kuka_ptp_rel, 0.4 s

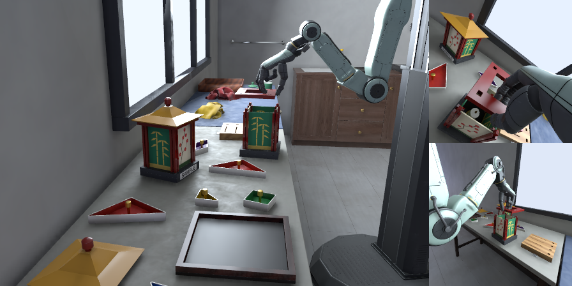R joints 3 1 135 -10 -98 11, 518 -44 252, 3 -1 -100, 94 -34 3, 27, tips 19 32 149, 31 78 150, 8 78 150, -14 52 68. Torso joints 748. Base. Camera 943 1405 515, -13 -94 -30, -99 14 0

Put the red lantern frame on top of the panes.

PTP_REL {A1 -4.49, A2 -5.31, A3 0.36, A4 -3.34, A5 4.02, A6 4.76}
GRIP(12.9)
